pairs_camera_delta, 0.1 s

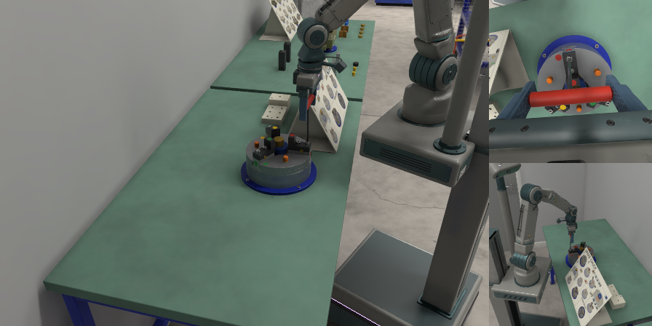R 187 -161 1314, 2 83 55, -36 52 -77, 95. Base. Camera 1679, -4 -84 -55

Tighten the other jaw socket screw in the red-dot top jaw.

position x=-1 y=-4 z=-3 rotation rx=+0.0 ry=-0.1 rz=+0.0 grip=-10 | base forward=+0 left=+0 turn_left=+0.0
